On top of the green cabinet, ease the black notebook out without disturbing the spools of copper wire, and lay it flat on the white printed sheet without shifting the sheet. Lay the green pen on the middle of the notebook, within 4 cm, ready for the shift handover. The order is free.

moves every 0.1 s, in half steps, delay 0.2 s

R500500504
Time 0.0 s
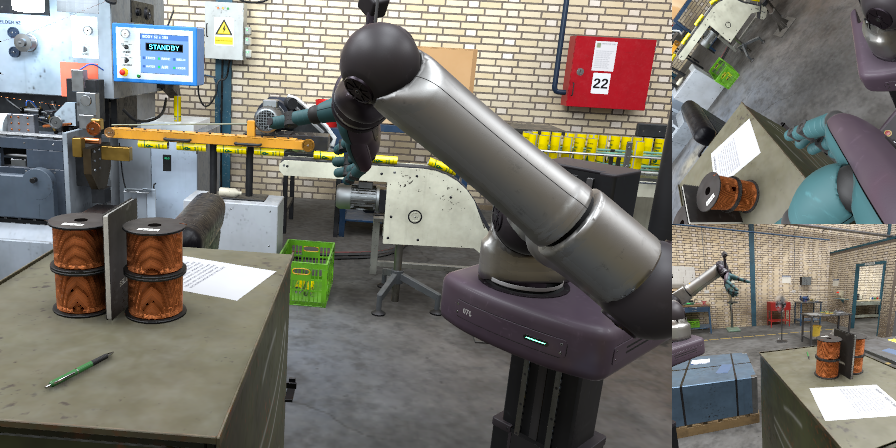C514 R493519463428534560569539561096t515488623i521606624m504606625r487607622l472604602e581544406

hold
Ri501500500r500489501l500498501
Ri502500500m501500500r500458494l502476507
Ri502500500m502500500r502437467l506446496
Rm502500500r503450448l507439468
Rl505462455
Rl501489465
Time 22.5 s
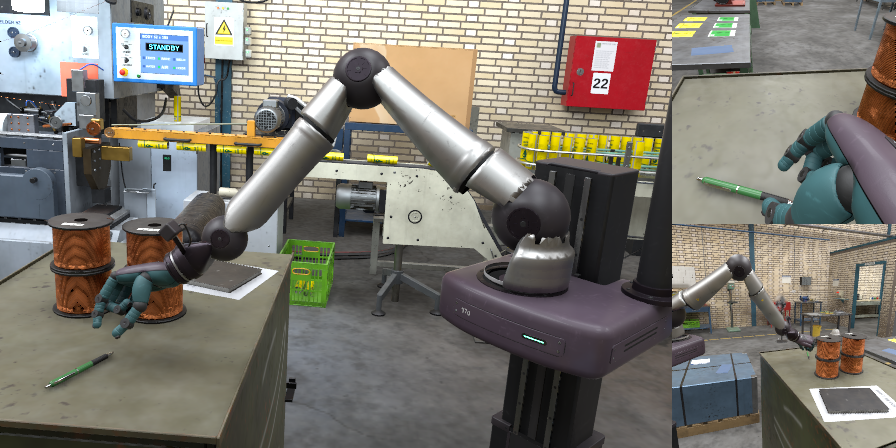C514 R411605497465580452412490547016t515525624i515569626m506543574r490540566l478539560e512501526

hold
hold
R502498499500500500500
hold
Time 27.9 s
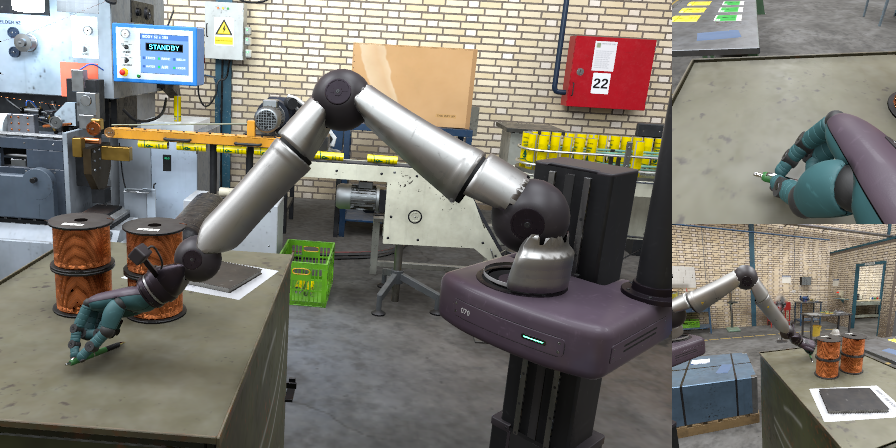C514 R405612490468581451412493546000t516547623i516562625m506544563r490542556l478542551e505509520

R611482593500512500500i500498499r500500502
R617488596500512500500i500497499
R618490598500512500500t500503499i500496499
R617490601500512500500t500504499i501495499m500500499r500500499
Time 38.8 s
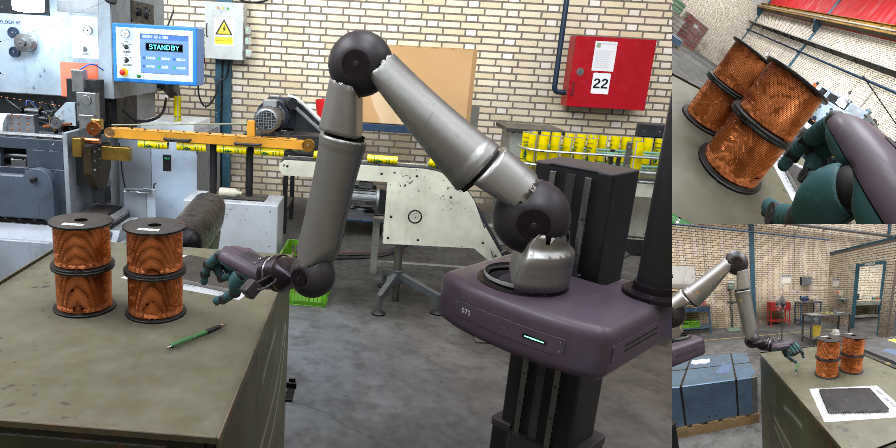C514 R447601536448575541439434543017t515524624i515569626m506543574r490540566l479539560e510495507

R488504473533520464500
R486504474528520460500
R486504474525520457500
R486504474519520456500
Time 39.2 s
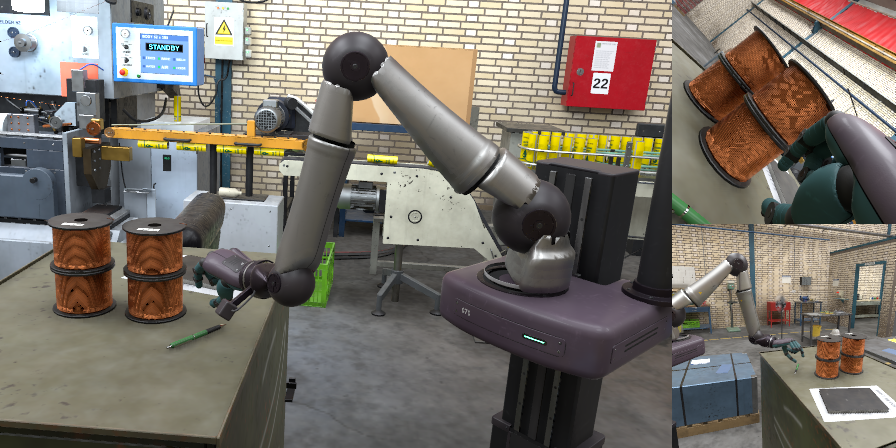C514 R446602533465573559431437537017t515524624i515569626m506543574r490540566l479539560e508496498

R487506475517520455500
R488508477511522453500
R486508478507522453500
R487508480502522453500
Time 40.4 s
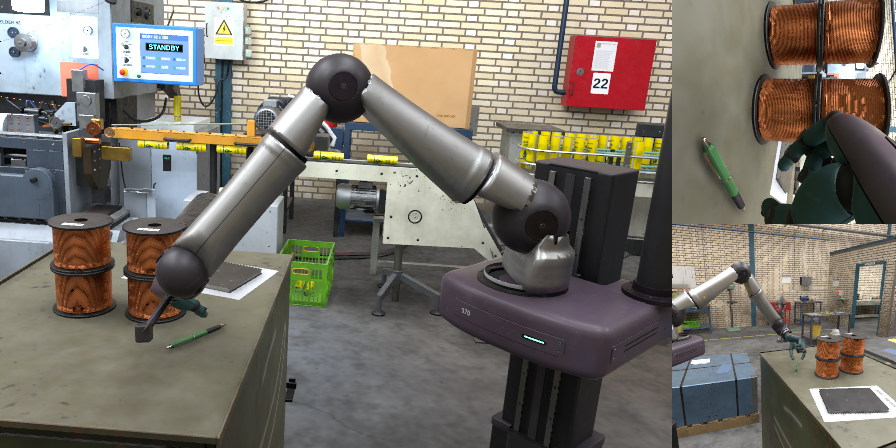C514 R441606523536567565419489557017t515524624i515569626m506543574r490540566l479539560e502504491

R501500497
R502500499500500500500
hold
hold
R508516507t500502500i500497500
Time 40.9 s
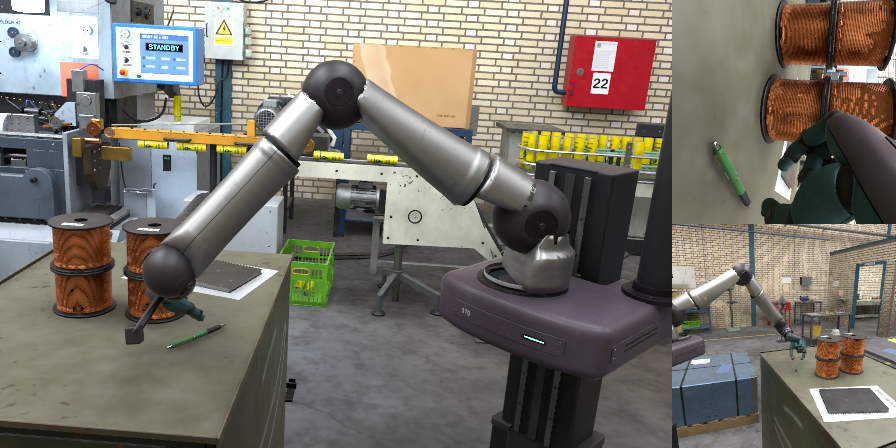C514 R440607521540567562420494559017t515524624i515569626m506543574r490540566l479539560e501506492

R515536515t500506499i501493499m500500499r500500498l500500499
R518552520t500502499i500497499m499500500r499500500
R517558518t500499500i500501500m500500501l501500500
R512552514m500500501r500500501l500500501
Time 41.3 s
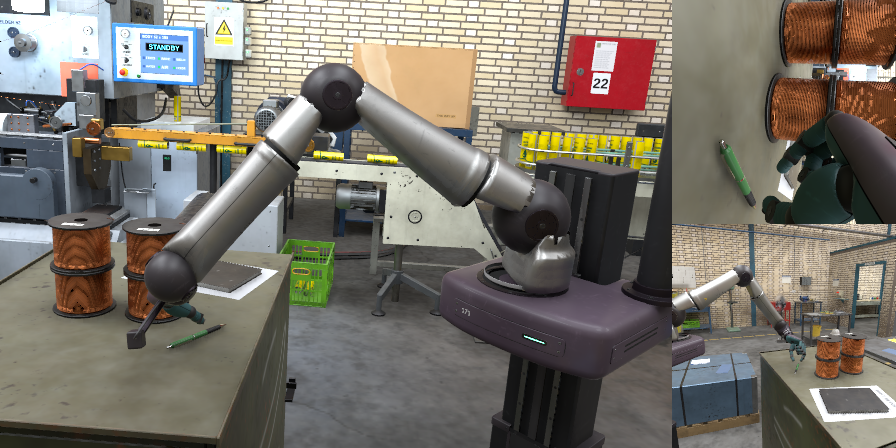C514 R441610522540567562420493559011t515528624i516565625m506543573r490540565l478539559e500507492

R508544507
R504528503
hold
hold
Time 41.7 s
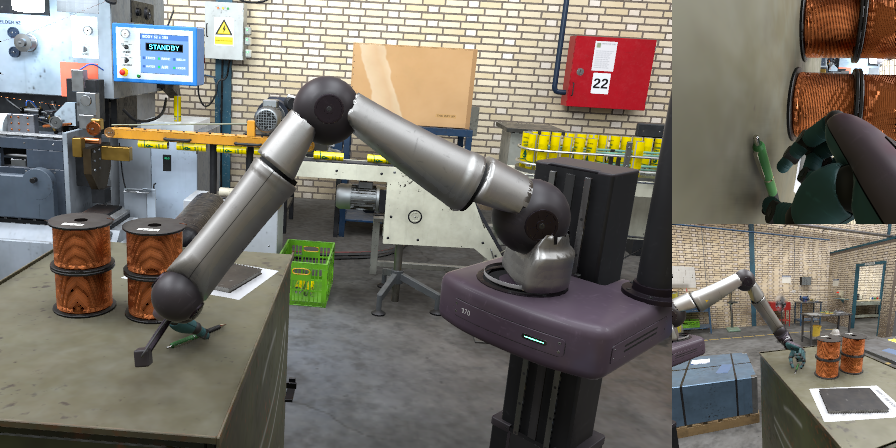C514 R442618524540567563420493559014t515526624i516567625m506543574r490540566l478539560e498512492

Rt503504501i500495500
hold
Rt503505501i500495500
Rt503506500i500494500
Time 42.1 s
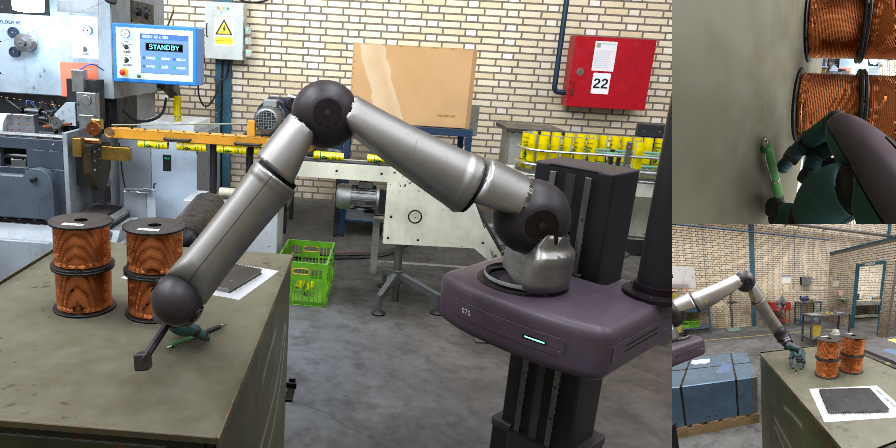C514 R442618524540567563420493559012t512527624i515566626m506543574r490540566l478539560e497514492

Rt503507500i500494500
Rt504507500i501493500
Rt503507499i501492499
R505504502500500500500t503507500i502491499
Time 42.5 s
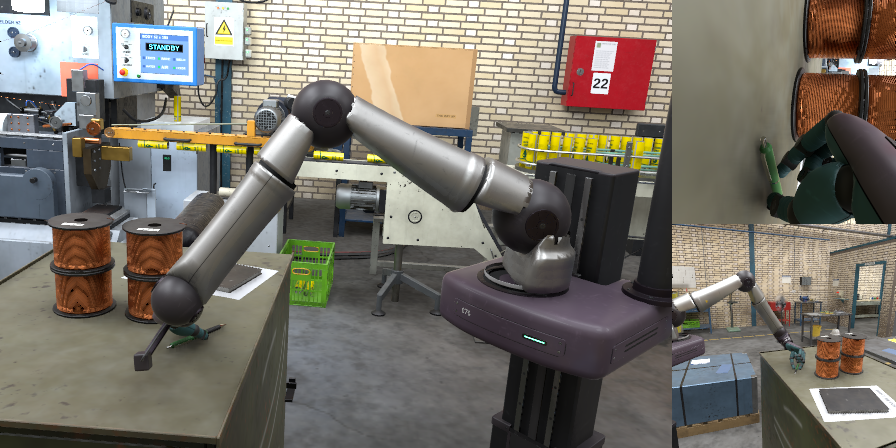C514 R442618524540567563420493559005t512532625i515561626m506543574r490540566l478539560e497514492

Rt502506500i501491499
Rt502501499i501493498
Rt503505498i502490497m500500499r500500499l501500499
Rt503510496i502487495m500500497r500500497l501500497
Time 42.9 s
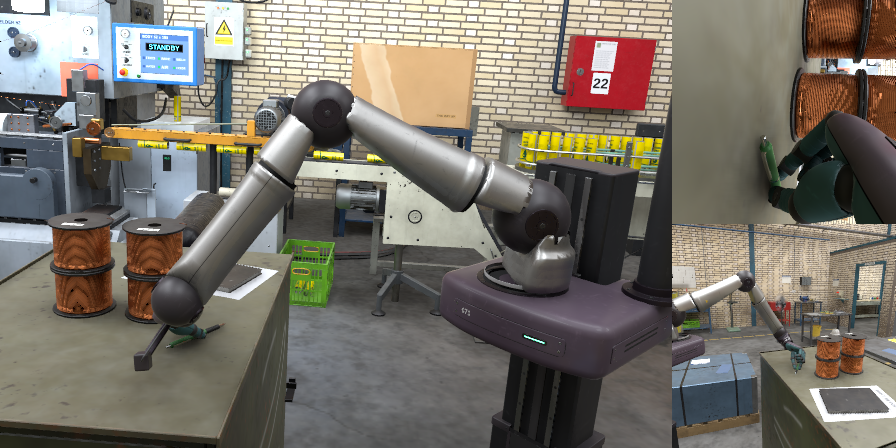C514 R442618524540566563419493559000t513538625i516558627m506543574r490540566l478539560e497514492

Rt504514495i502488495
Rt504513496i502489496m500500497r500500497l501500497
Ri502489496m500500497r500500497l501501497
Rm500500497r500500497
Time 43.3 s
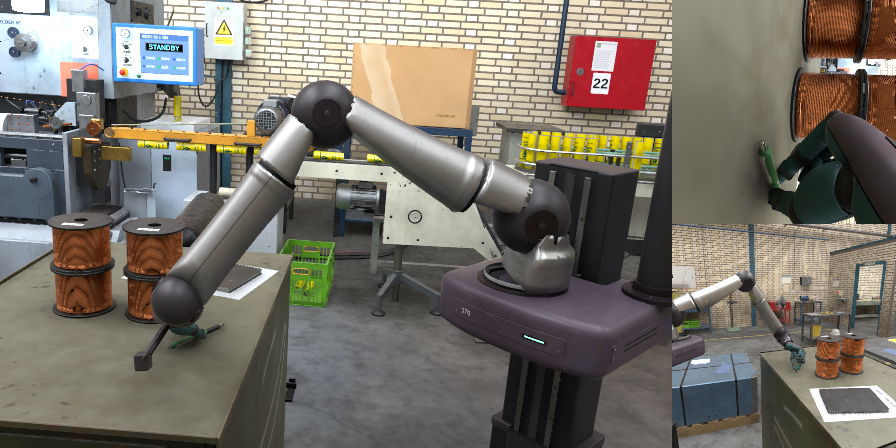C514 R442618525540566563420493559000t513536624i516554626m506543572r490540563l479539557e497514492

hold
Ri502490496m500500497r500500497l500500498
hold
R505500497i502490496m500500497r500501497l500500498
R505482497
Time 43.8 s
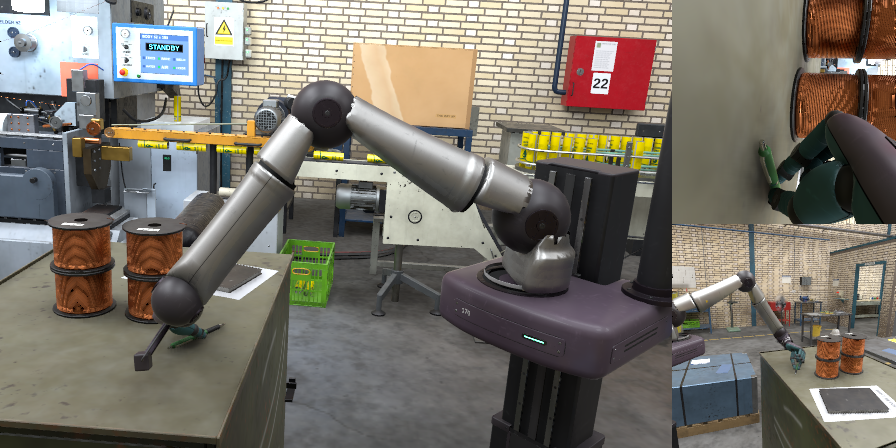C514 R442618525540566563420493559000t513536624i516554626m506543568r490540560l479540554e497514492

R506460499t504513496i501490496m500500497l500501499
R508436511
R515424528500498500500t503510497i501495498m500501498r499501499l500501499
R529432559500492500500t503508498i501497499m500501500r499502500l500501500
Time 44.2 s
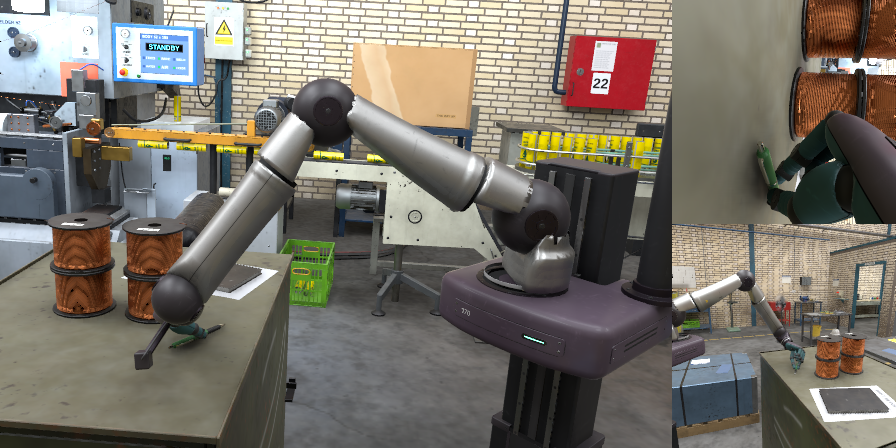C514 R442617524540566563419493559000t514535625i516553626m506543565r490541557l479540552e498512492

R544450590500484500500m500501502l500500501
R553466617500480500500m500500503r500500502
R559478627500478500500l501499502
R556482634500476500500
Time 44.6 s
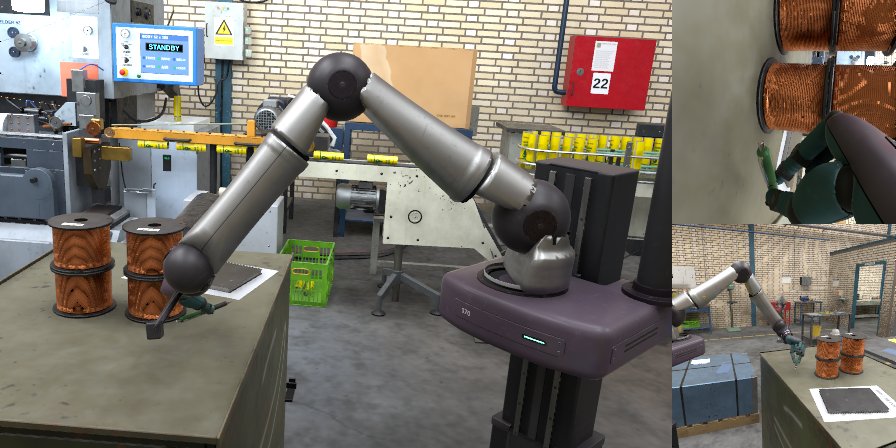C514 R445607531538566564418493556000t515534625i517553626m506544564r490542557l478541552e503502496

R549486635500476500500e541460560
R537490637500474500500
R523494640500476500500
R502498640500476500500
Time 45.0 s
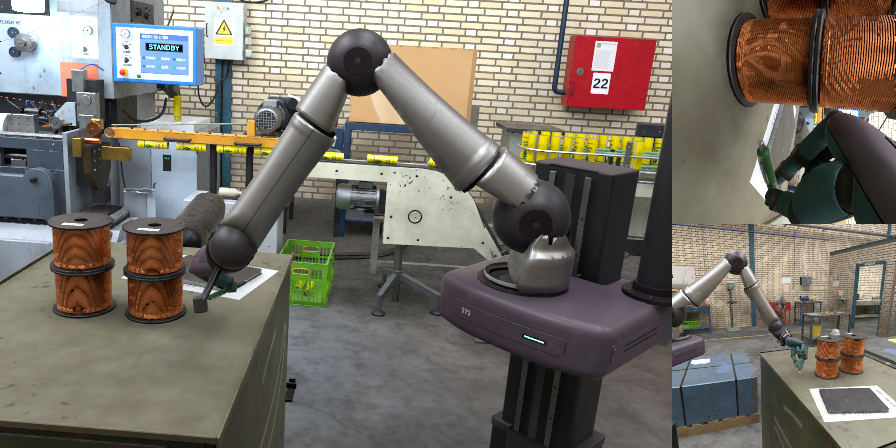C514 R453604551530566569411493546000t515534625i517553626m506544566r490541559l479540554e510494504

R482500639500476500500
R461504634500474500500t501510497m500500501e503526573
R445508630500474500500t501511496i500497498e498538576
R431510621498474501500t501513496i500496498m500500499l500501499e493550576
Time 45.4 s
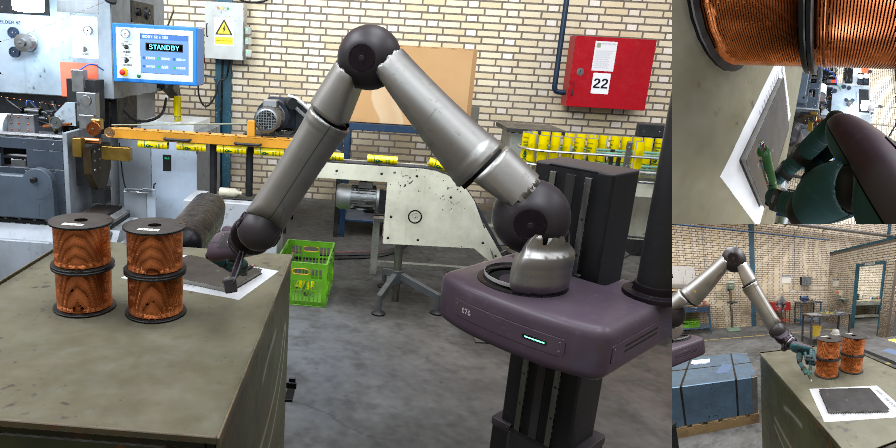C514 R453603573521566572406493534000t515534625i517553626m506544566r490542559l479540554e513493514

R424512616500474500500t502514496i501495498r500501498e490558571
R423512607501476502500t502515495i501494497m500500497l500501498e490564566
R428510598501478502500i501493497m500501498r500501498e489564560
R440508578501484502500i501492496m500501498e491556546
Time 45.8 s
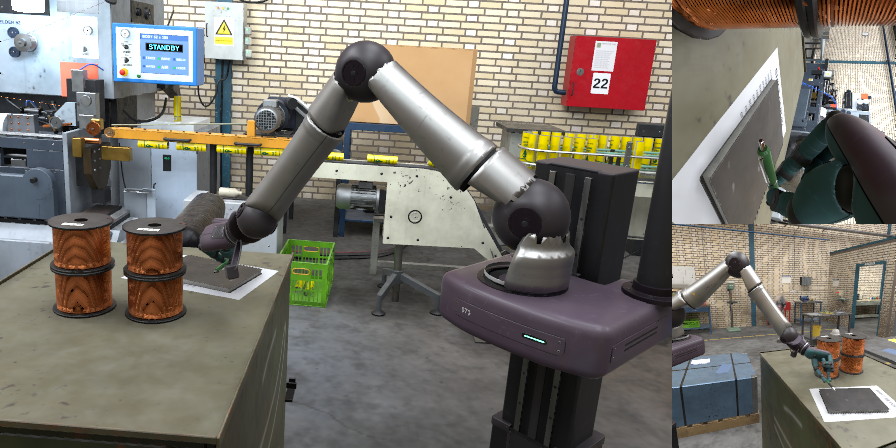C514 R443605592512567574402494521000t514535625i516553626m506544566r490542558l478541553e512500525

R454504559i501492497r500501499l500500499
R472502533i501493497
R486500516
Rt502511497i501496498
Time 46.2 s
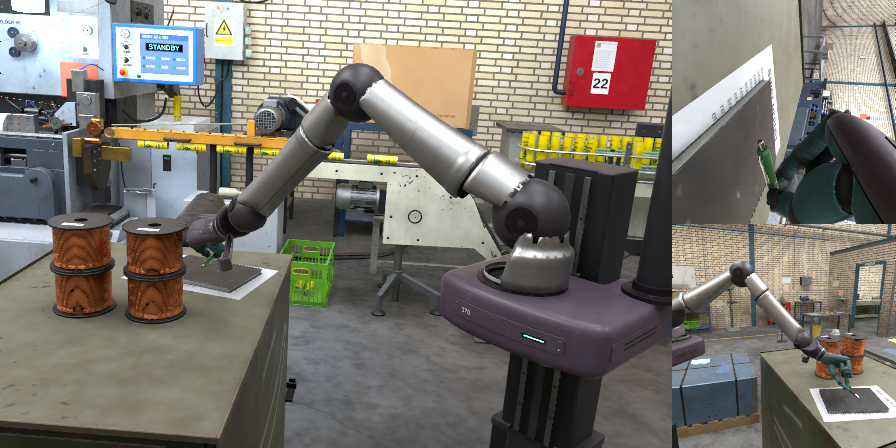C514 R433607606505566575401494512000t514535624i516553626m506545563r490543557l478542551e510508532

Rt502508498i501498499m500500501r500499501l501500501
Ri501497499m500499502l501500502
Rt502509497m500499503r500499502l501499502
R502500499500498500500
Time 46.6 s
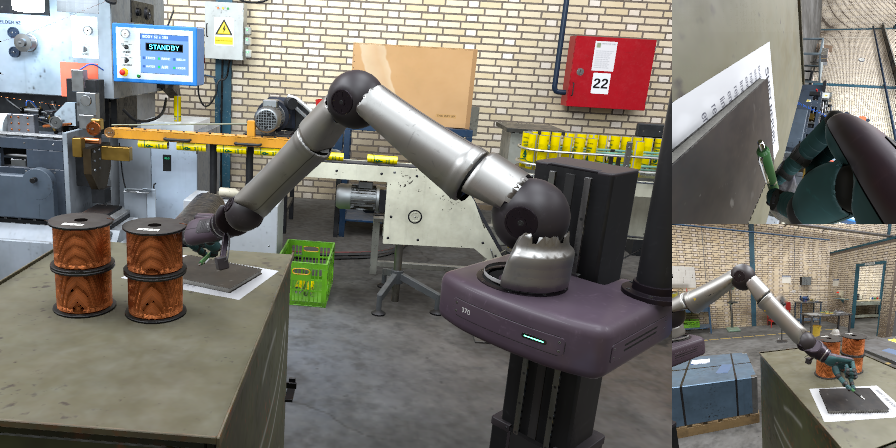C514 R431607608504566575401493511000t514534625i517553626m506545563r490543556l478541551e510510533

R502512499
R502528499
R502540499
R502542499
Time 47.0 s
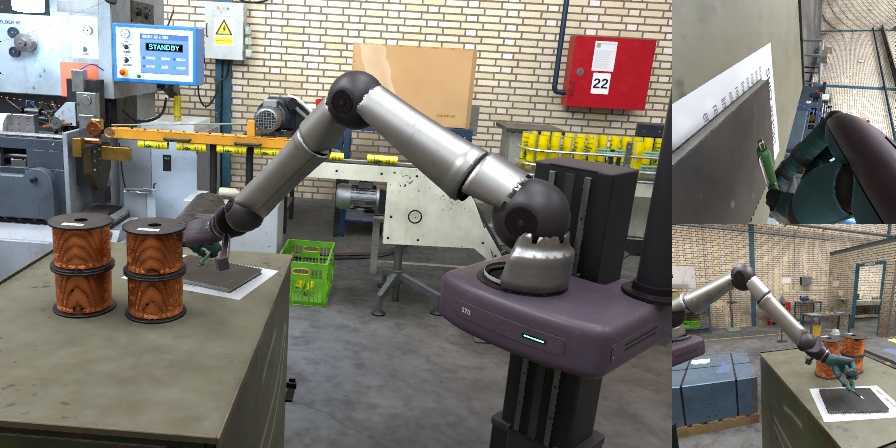C514 R431608608503566575401493510000t514534624i517553626m506544566r490542558l479540553e510511533

R502532499498500501500
hold
hold
hold
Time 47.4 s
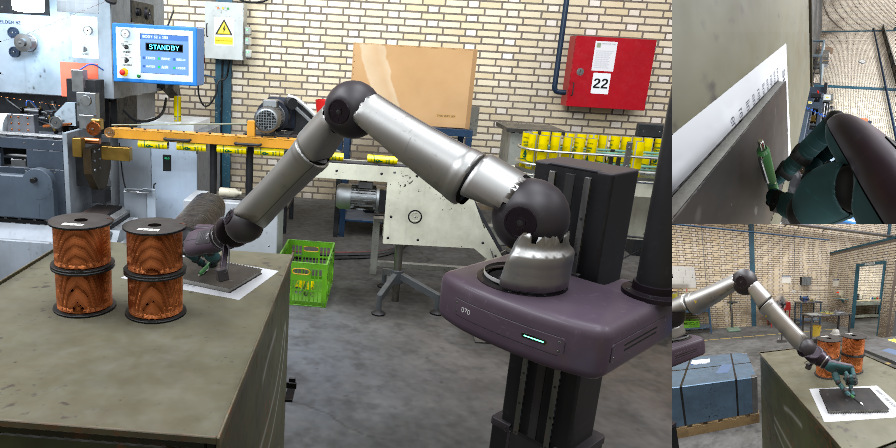C514 R431614608503567574401494510000t514534624i517553626m506544566r490542558l479540553e509515535

hold
Rt501507498i500498499m500500501r500500501l500500501
Rt500502500i500499500m500500501r500500501l500500501
Rt500499500i500501500m500500499r500500499l500500499
Rt500497500i500504501m500500499r500500499l500500499
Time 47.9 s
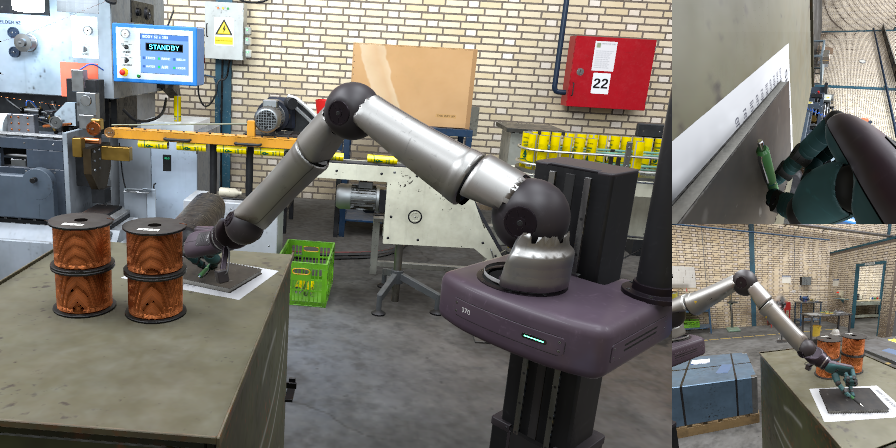C514 R431614608503567574401493510000t514534624i517553626m506544566r490542559l479540553e509516536

Rt500496499i499506500
Rt501490499i498520500m500499504r500500502l500500502
Rt501493500i498518500m500500506r500500504
Rt501499500i499508498m500500506l501499505
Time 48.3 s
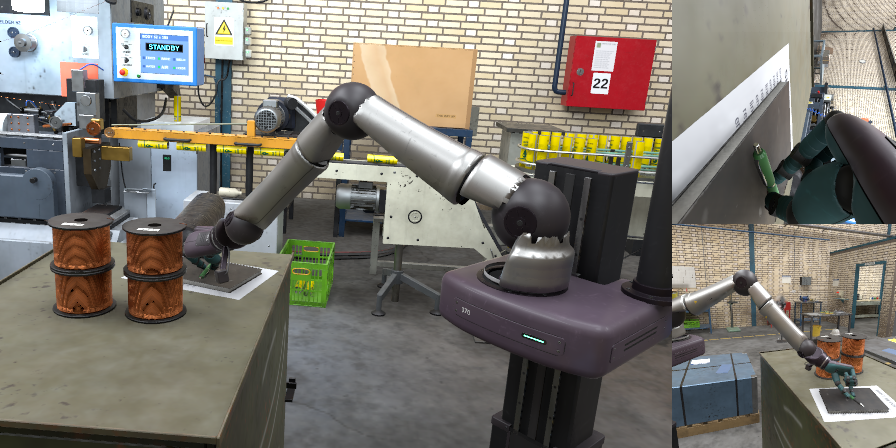C514 R431614608503567574401493510003t514530625i517554626m506544566r490542558l478540553e509516536

Rm500499503r500500503
Ri500497499m500500502l501499504
R504494498m500500502r500500502l500500502
R504474498
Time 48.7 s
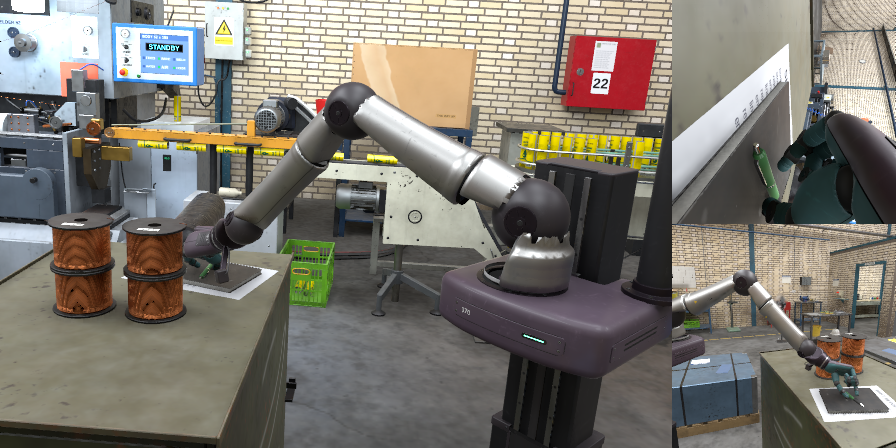C514 R431614608503567574401493510015t515526624i515568626m506543572r490542562l479539557e509516536

R504448498t500493500i500506500r500499501
R511422494t500482500i500517500r500499501e518442479
R522404486e528424471
R541392471r500499501e544404467
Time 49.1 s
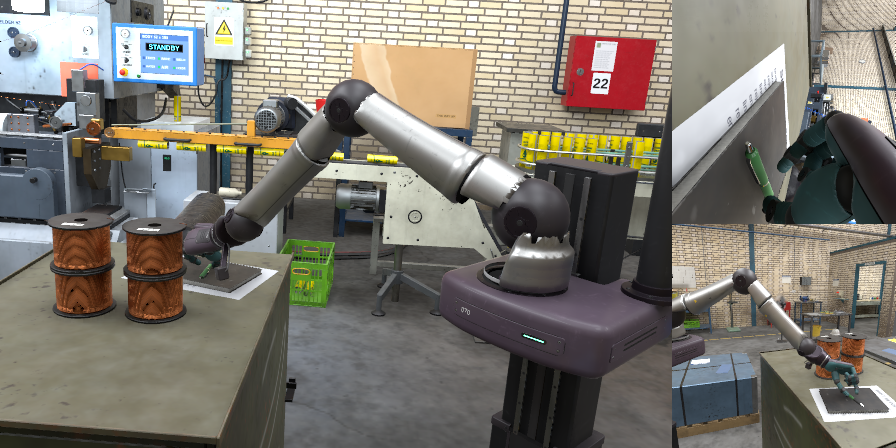C514 R430612608503567574401493510015t515526624i515568625m506543574r490542564l479539559e509513535

R561386456
R574384444t500499500
R582384438
R581390439
